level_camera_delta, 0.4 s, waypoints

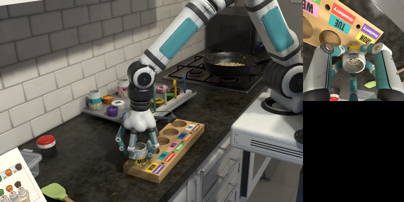R -63 544 902, -9 100 0, -81 -7 -59, 58, tips 0 -38 146, 37 -12 147, 22 30 147, -21 29 147, -34 -11 147. Base. Camera 616, -2 38 92, 100 4 0

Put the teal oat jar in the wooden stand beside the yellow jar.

R485456532501500501520t500491500i509497500m506508500r493509500l490497500 B500500500
